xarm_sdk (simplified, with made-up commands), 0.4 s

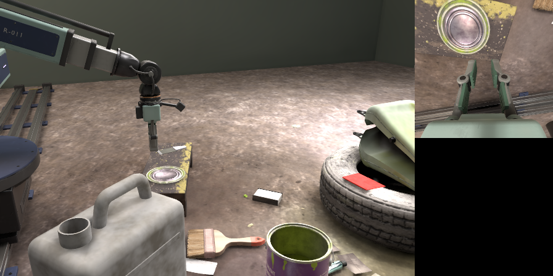R 557 -42 227, -1 -7 -100, -14 -99 7, 25. Base. Camera 363 -1138 654, 30 89 -35, 94 -33 -1
arm.set_servo_cartesian([557.0, -42.3, 227.2, 176.2, 0.2, -7.9])
arm.set_gripper_position(225)
base.move(0.0, 0.0, 0.0)

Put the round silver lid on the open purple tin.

arm.set_servo_cartesian([600.2, 43.8, 175.2, 176.2, 0.2, -8.9])
